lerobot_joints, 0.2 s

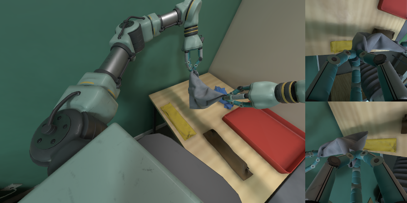R joints 116 34 -116 109 -81 39 38, 518 -16 260, 23 60 -77, -89 -19 -41, 0, tips 0 -7 148, 7 2 148, -8 5 149. L joints 101 32 -89 59 -102 118 -79, 592 196 285, -12 -39 -91, 35 -88 33, 1, tips 0 8 148, 5 -4 148, -9 -5 149. Torso joints 361. Base. Camera 86 49 590, 49 41 -77, 64 -77 0
{"right_j1.pos": 116.4, "right_j2.pos": 33.6, "right_j3.pos": -116.1, "right_j4.pos": 109.5, "right_j5.pos": -81.4, "right_j6.pos": 38.8, "right_j7.pos": 38.2, "right_grip.pos": 0, "right_thumb_x.pos": 0.0, "right_thumb_y.pos": -6.5, "right_thumb_z.pos": 148.3, "right_index_x.pos": 6.6, "right_index_y.pos": 1.6, "right_index_z.pos": 148.5, "right_middle_x.pos": -7.8, "right_middle_y.pos": 5.5, "right_middle_z.pos": 149.5, "left_j1.pos": 101.2, "left_j2.pos": 32.4, "left_j3.pos": -88.7, "left_j4.pos": 59.4, "left_j5.pos": -101.6, "left_j6.pos": 117.7, "left_j7.pos": -79.2, "left_grip.pos": 0, "left_thumb_x.pos": 0.0, "left_thumb_y.pos": 8.1, "left_thumb_z.pos": 147.8, "left_index_x.pos": 5.3, "left_index_y.pos": -4.4, "left_index_z.pos": 147.5, "left_middle_x.pos": -8.6, "left_middle_y.pos": -5.1, "left_middle_z.pos": 148.9, "t1.pos": 360.9, "forward.pos": 0.0, "left.pos": 0.0, "turn_left.pos": 0.0}

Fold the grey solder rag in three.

{"right_j1.pos": 116.4, "right_j2.pos": 33.6, "right_j3.pos": -116.1, "right_j4.pos": 109.5, "right_j5.pos": -81.4, "right_j6.pos": 38.8, "right_j7.pos": 38.2, "right_grip.pos": 4, "right_thumb_x.pos": 0.0, "right_thumb_y.pos": 7.3, "right_thumb_z.pos": 140.6, "right_index_x.pos": -11.5, "right_index_y.pos": -6.2, "right_index_z.pos": 137.0, "right_middle_x.pos": 11.6, "right_middle_y.pos": -6.6, "right_middle_z.pos": 137.5, "left_j1.pos": 101.2, "left_j2.pos": 32.4, "left_j3.pos": -88.7, "left_j4.pos": 59.4, "left_j5.pos": -101.6, "left_j6.pos": 117.7, "left_j7.pos": -79.3, "left_grip.pos": 3, "left_thumb_x.pos": 0.0, "left_thumb_y.pos": -6.2, "left_thumb_z.pos": 140.1, "left_index_x.pos": -9.6, "left_index_y.pos": 6.0, "left_index_z.pos": 136.9, "left_middle_x.pos": 10.4, "left_middle_y.pos": 6.6, "left_middle_z.pos": 136.9, "t1.pos": 360.9, "forward.pos": 0.0, "left.pos": 0.0, "turn_left.pos": 0.0}
